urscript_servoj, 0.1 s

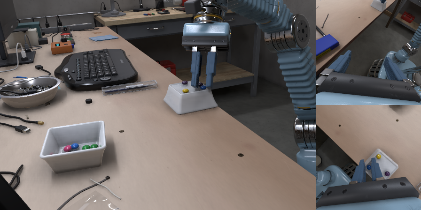R joints -32 18 -12 56 0 89 146, 522 -98 958, 30 38 -87, 79 -61 0, 20. L joints -26 -10 -39 82 28 94 105, 393 295 944, 27 -76 -59, -91 -40 9, 94. Torso joints 241. Camera 789 437 1165, -27 -88 -39, -95 32 -6
servoj([-0.5614, 0.3102, -0.2056, 0.9855, 0.0087, 1.5466, 2.5512]) # right
rq_move(202) # right
servoj([-0.4565, -0.1684, -0.6793, 1.4335, 0.4879, 1.6487, 1.8369]) # left
rq_move(0) # left
set_torso([0.241])

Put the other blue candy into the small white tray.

servoj([-0.5577, 0.3129, -0.2058, 0.9851, 0.0140, 1.5485, 2.5505]) # right
rq_move(211) # right
servoj([-0.4565, -0.1675, -0.6795, 1.4328, 0.4883, 1.6489, 1.8369]) # left
